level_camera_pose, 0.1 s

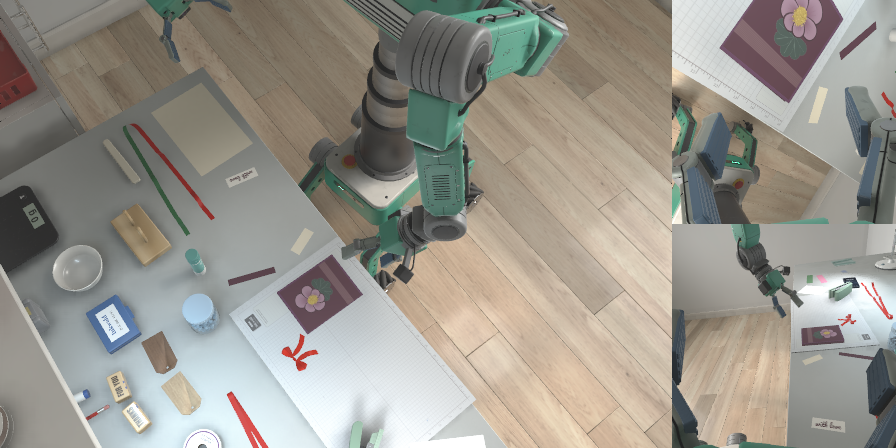R -252 964 834, 64 7 -76, -73 35 -58, 116. L 52 1185 475, -60 80 -5, -80 -60 -5, 82. Camera 1289, 0 91 42, 100 0 0
R437741458564507424427535442116 L513796369440580495420440495082

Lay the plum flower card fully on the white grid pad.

done
